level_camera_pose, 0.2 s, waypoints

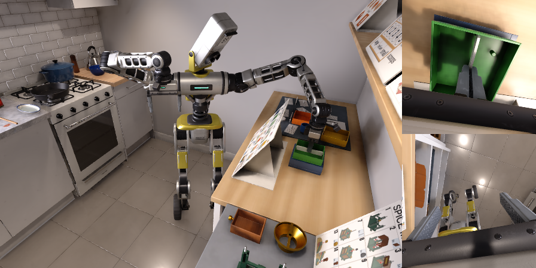R -152 448 913, 0 100 0, -100 0 -7, 110. L 534 666 926, 0 100 0, -47 0 -88, 3. Base. Camera 1632, 0 53 85, 100 0 0
R462612478500600500400500493110 L634667481500600500453500412003 B500500500

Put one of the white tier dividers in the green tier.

L634669481500600500452500412000
